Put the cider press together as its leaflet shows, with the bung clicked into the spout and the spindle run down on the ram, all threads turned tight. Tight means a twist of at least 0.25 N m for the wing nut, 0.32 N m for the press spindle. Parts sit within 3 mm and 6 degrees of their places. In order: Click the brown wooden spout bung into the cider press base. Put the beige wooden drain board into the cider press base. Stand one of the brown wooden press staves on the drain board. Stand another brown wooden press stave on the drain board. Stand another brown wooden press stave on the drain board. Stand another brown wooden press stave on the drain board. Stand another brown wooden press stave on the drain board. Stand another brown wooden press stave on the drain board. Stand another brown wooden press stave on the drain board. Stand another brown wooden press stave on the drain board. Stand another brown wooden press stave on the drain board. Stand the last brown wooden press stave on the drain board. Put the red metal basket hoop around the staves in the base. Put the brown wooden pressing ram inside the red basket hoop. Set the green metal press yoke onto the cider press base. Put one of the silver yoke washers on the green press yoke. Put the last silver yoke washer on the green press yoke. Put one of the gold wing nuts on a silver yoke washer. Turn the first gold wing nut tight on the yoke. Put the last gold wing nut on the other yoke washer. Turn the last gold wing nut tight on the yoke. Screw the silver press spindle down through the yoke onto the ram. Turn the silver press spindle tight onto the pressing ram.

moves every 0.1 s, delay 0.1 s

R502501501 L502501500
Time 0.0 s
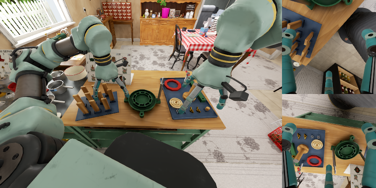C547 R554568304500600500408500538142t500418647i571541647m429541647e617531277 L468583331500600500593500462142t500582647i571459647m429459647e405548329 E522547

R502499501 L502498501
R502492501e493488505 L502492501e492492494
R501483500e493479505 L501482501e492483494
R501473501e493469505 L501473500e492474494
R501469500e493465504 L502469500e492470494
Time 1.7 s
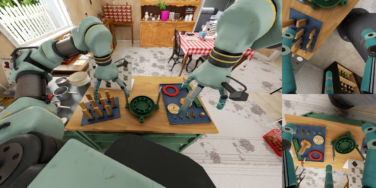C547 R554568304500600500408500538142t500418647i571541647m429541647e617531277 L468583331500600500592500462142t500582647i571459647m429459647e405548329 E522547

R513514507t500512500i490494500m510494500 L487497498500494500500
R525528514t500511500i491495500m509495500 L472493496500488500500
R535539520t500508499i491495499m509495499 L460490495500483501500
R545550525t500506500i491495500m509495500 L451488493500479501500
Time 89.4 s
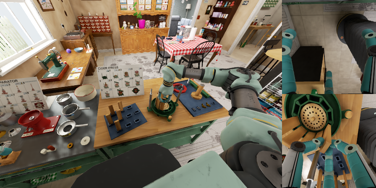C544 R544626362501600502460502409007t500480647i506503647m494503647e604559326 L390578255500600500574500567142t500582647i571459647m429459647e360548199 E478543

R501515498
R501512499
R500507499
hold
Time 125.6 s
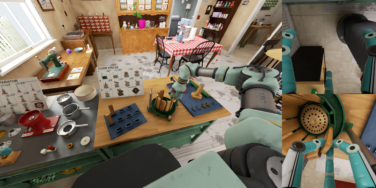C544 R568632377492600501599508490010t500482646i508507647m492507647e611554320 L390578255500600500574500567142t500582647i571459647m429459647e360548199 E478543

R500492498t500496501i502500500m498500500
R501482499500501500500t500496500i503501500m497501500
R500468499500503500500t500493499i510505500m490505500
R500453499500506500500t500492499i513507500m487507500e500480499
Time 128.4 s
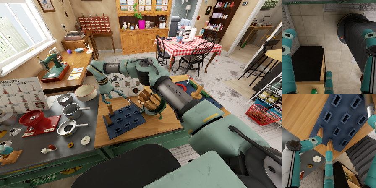C543 R451621360510599502548497413075t500474646i579531641m478513647e511551334 L390579256500600500574500567142t500582647i571459647m429459647e360548201 E478543

R490522499i422470482
Ri479495493
Ri516510511
Ri524513514
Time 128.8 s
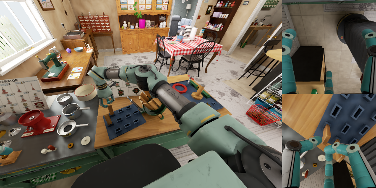C544 R447629358502600500548499412019t500474646i499501634m478513647e511557331 L390578255500600499574500567142t500582647i571459647m429459647e361548198 E478543

Ri518509509
Ri510505504
hold
R502500501
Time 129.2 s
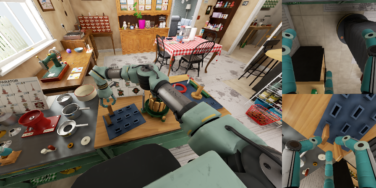C543 R447628358500600500548500412035t500474646i521512647m478513647e512557333 L390578255500600500574500567142t500582647i571459647m429459647e361548199 E478543

hold
R503499500
hold
hold
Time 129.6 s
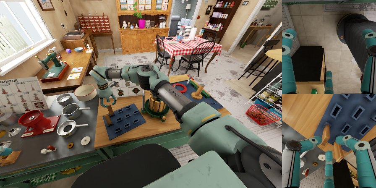C544 R447629359500600500548500412036t500474646i522513647m478513647e512557333 L390578255500600500574500567142t500582647i571459647m429459647e361548199 E478543

hold
hold
R500501499
R498504498
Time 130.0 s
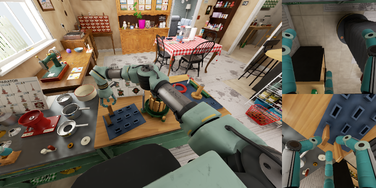C544 R447628359500600500548500412036t500474646i522513647m478513647e512558333 L390578255500600500574500567142t500582647i571459647m429459647e361548199 E478543

R496510497
R496514497
R498518497
R500518498
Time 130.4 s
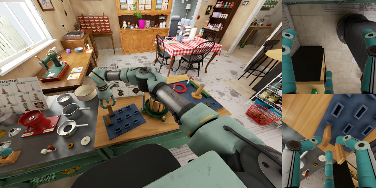C544 R445632358500600500548500412036t500474646i522513647m478513647e510559332 L390578255500600500574500567142t500582647i571459647m429459647e361548199 E478543

R501516499
R502511499
R502506499
hold
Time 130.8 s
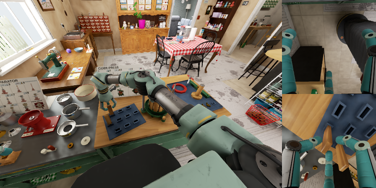C544 R445638358500600500548500412036t500474646i522513647m478513647e509563331 L390578255500600500574500567142t500582647i571459647m429459647e361548199 E478543

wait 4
R502498498
hold
hold
R502498498
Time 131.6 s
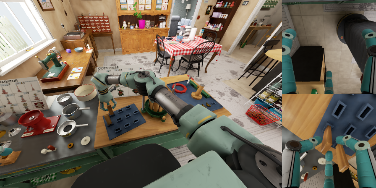C544 R445638358500600500548500412036t500474646i522513647m478513647e509564331 L390578255500600500574500567142t500582647i571459647m429459647e361548199 E478543

hold
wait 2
Rt500509500i494497501m506497501
hold
Ri494497501m506497501
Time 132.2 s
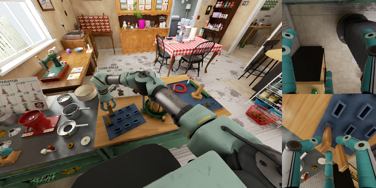C544 R445638358500600500548500412033t500476647i522512647m479512647e510564331 L390578255500600500574500567142t500582647i571459647m429459647e361548199 E478543

Ri494497501m506497501
Ri494496500m506496500
Ri492495498m508495498
Ri491494497m509494497
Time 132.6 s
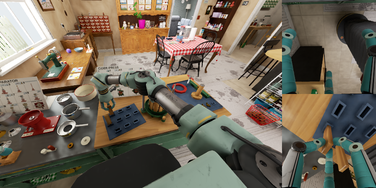C544 R445638358500600500548500412019t500482647i515509649m485509649e510564331 L390578255500600500574500567142t500582647i571459647m429459647e361548199 E478543

Rt500502500i491494497m509494497
Rt500504499i491493496m508493497
Rt500506498i491492495m508493496
R502499499t500508497m507493495
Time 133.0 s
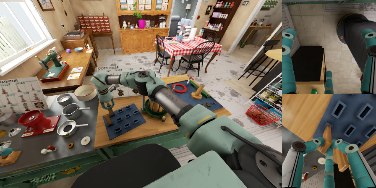C544 R445638358500600500548500412008t500480648i507505647m493505647e510564331 L390578255500600500574500567142t500582647i571459647m429459647e361548199 E478543

Rt500511496i493493495
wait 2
R502495499
R502489499
R502479499
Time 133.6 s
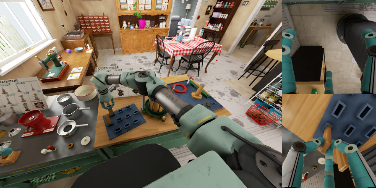C544 R445637358500600500548500412007t500481648i506504647m493504647e510564331 L390578255500600500574500567142t500582647i571459647m429459647e361548199 E478543

R504470499
R511462502500497500500
R520458507500493500500
R535458514500486500500
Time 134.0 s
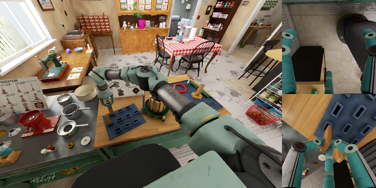C544 R447628358500600501549500413007t500481648i506504647m493504647e512558333 L390578255500600500574500567142t500582647i571459647m429459647e361548199 E478543

R547459520499481500500
R558461524499477500500
R563461526499475500500
R565461527500473500500
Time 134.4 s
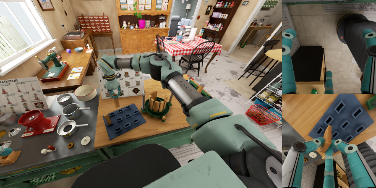C544 R461615365500600500566500425007t500481648i506504647m493504647e525548338 L390578255500600500574500567142t500582647i571459647m429459647e361548199 E478543

R565461527500473499500
R565461527500473499500
R565462527500473499500
R566463527500473500500
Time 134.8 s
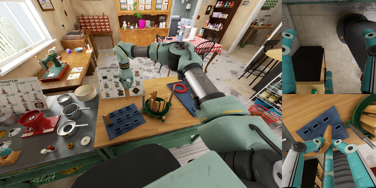C544 R482602374500600500586500449007t500481648i506504647m493504647e542538340 L390578255500600500574500567142t500582647i571459647m429459647e361548199 E478543

R567466526500473500500
R570473525500473500500
R573481523500473500500
R575489521500473499500
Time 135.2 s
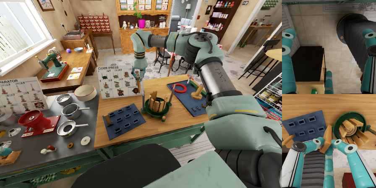C544 R504592383500600500597500478007t500481648i506504647m493504647e558531339 L390578255500600500574500567142t500582647i571459647m429459647e361548198 E478543

R577494519500473499500
R578499516500473499500
R579501512500473500500
R578505505500473500500
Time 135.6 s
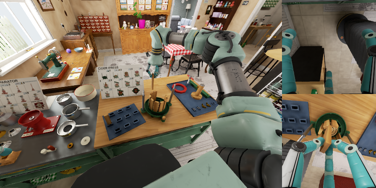C544 R529591389500600500600500508007t500481648i506504647m493504647e573530336 L390578255500600500574500567142t500582647i571459647m429459647e360548198 E478543

R577507498500473500500
R573510492500474499500
R566511489500477499500
R551509490500482499500
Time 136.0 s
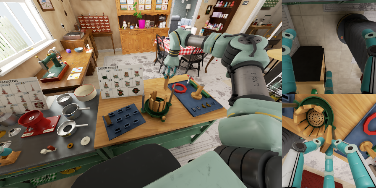C544 R554593389500600501593500538007t500481648i506504647m493504647e590531330 L390578255500600500574500567142t500582647i571459647m429459647e360548198 E478543

R536507493500488500500
R519503496500493500500
hold
R502499498
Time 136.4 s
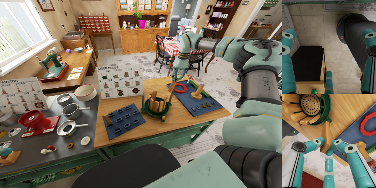C544 R565596387500600500586500550007t500481648i506504647m493504647e600533325 L390578255500600500574500567142t500582647i571459647m429459647e360548199 E478543

Rt500504497i502500499m499500499
Rt500506496
Rt500507496i502499499
R497498499500499499500t500509496i501497499m499497499
